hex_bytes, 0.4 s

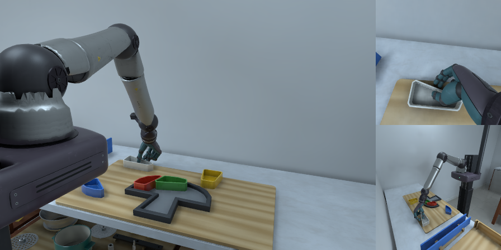R -186 463 1126, -47 88 7, 56 24 79, 17, tips 15 31 125, 23 63 126, 6 62 125, -10 40 66, -22 39 60. Base. Camera 501, 1 25 97, 100 -3 0

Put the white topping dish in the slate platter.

800800800800800800F808028628018017908078007B0807800800800800800800800800800
